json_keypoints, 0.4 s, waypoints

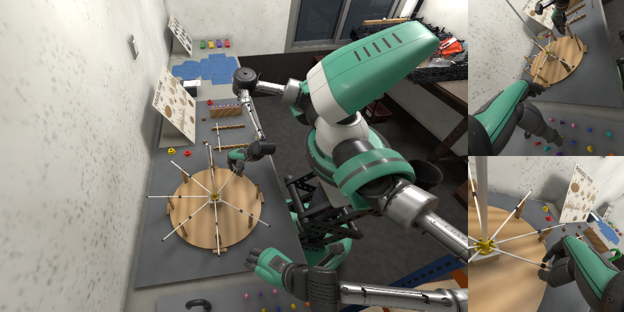R 422 -74 104, 10 2 -99, 62 -78 4, 7, tips 15 32 124, 16 63 126, 6 44 73, -10 40 66, -21 38 59. L 379 349 177, 0 1 -100, -57 82 1, 96, tips 15 12 123, 21 -106 124, 4 -106 125, -12 -107 122, -28 -104 102. Base. Camera 494 516 826, -8 -68 -73, -99 14 -2
{"right": {"points": [410.1, -76.5, 223.2, 413.5, -63.3, 103.3, 430.1, -84.2, 104.4], "thumb": [15.0, 31.7, 124.3], "index": [15.7, 62.9, 126.0], "middle": [6.3, 43.7, 72.6], "ring": [-9.8, 40.1, 65.9], "little": [-21.0, 38.5, 59.1]}, "left": {"points": [378.9, 348.6, 296.5, 345.8, 397.0, 176.9, 411.9, 301.6, 176.2], "thumb": [15.1, 12.0, 123.1], "index": [21.1, -105.7, 124.2], "middle": [4.0, -106.2, 125.3], "ring": [-12.5, -106.9, 121.6], "little": [-28.1, -104.4, 102.2]}, "base": [0.0, 0.0, 0.000]}

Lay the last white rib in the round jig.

{"right": {"points": [418.5, -98.4, 249.5, 420.1, -89.1, 129.4, 434.2, -104.3, 130.2], "thumb": [15.0, 33.7, 123.8], "index": [15.7, 57.9, 124.5], "middle": [6.3, 43.7, 74.4], "ring": [-10.3, 39.9, 65.7], "little": [-20.6, 38.5, 59.2]}, "left": {"points": [378.9, 348.5, 296.6, 345.7, 396.9, 176.9, 411.8, 301.5, 176.3]}}
